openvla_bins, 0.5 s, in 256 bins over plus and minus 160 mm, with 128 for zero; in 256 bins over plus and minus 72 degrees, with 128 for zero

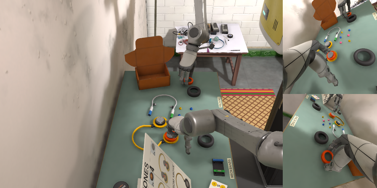R 242 -76 1373, 7 75 66, -55 58 -60, 50, tips 13 17 134, 26 84 136, 7 82 135, -11 44 71. L 151 175 1026, 6 75 66, 47 57 -68, 104, tips 9 10 133, 26 -112 135, 6 -112 135, -11 -44 71. Camera 887, -6 -74 -67

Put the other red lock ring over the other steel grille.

127 118 117 128 128 128 86 127 127 128 128 128 128 128 131 128 128 128 128 128 128 128 128 128 128 255 128 128 128 128 128 128 128 128 128 128 128 128
